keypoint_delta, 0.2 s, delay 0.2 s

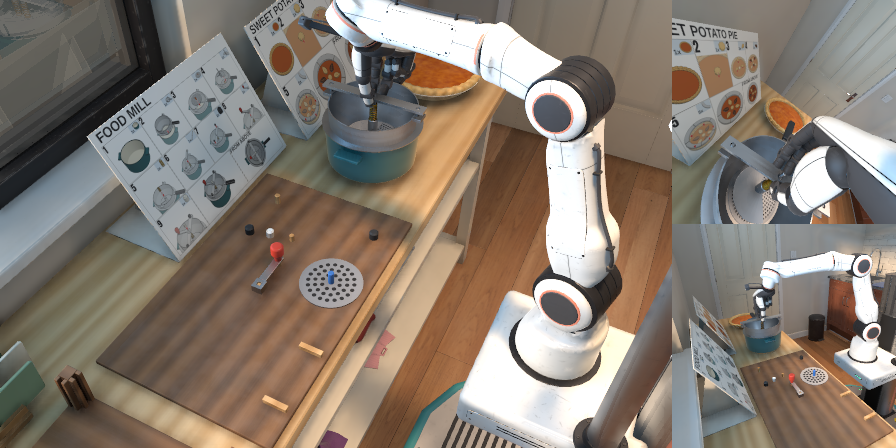R 75 815 1230, 1 100 2, 48 -2 88, 18, tips 22 46 176, 34 85 178, 9 86 177, -14 61 79, -31 59 72. Camera 999, -1 70 71, 100 1 0

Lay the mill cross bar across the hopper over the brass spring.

R500508500507500513493500488t502522493i498489496m499491496r500500500l501500500
